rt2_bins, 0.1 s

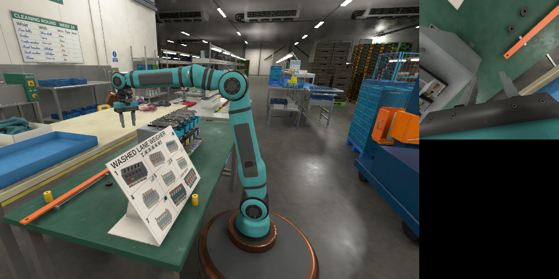R 390 609 232, 0 0 -100, -48 88 0, 46. Base. Camera -708 437 531, 91 -23 -34, -24 -97 2

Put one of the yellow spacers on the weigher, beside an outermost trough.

0 116 141 121 128 128 123 148 128 128 128
